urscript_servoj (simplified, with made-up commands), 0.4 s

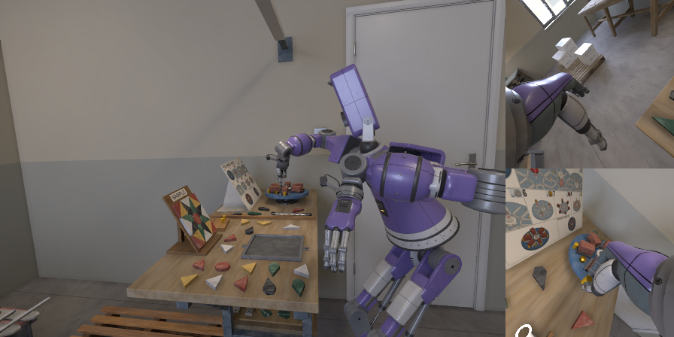R joints 54 106 -26 123 71 -103 123, 336 -506 153, 0 0 -100, -16 -99 0, 3, tips 15 34 124, 16 59 126, 6 45 63, -10 43 55. L joints 132 91 -94 129 59 -95 83, 415 423 158, 0 0 -100, -64 -77 0, 96, tips 15 12 123, 21 -106 124, 4 -106 125, -13 -107 122. Torso joints 396. Base. Camera 699 1070 480, -13 -98 -15, -99 14 -5
right: servoj([0.9407, 1.8419, -0.4617, 2.1457, 1.2320, -1.7944, 2.1495])
right: rq_move(247)
right: set_thumb([0.015, 0.034, 0.124])
right: set_index([0.016, 0.059, 0.126])
right: set_middle([0.006, 0.045, 0.063])
right: set_ring([-0.010, 0.043, 0.055])
left: servoj([2.3125, 1.5929, -1.6330, 2.2472, 1.0311, -1.6600, 1.4569])
left: rq_move(0)
left: set_thumb([0.015, 0.012, 0.123])
left: set_index([0.021, -0.106, 0.124])
left: set_middle([0.004, -0.106, 0.125])
left: set_ring([-0.013, -0.107, 0.122])
set_torso([0.396])
set_base([0.000, 0.000, 0.0000])

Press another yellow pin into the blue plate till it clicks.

right: servoj([1.1105, 2.1529, -0.8364, 2.1626, 1.4501, -1.6763, 2.4039])
right: rq_move(255)
right: set_thumb([0.017, 0.052, 0.119])
right: set_index([0.019, 0.040, 0.119])
set_base([0.000, 0.000, -0.0001])
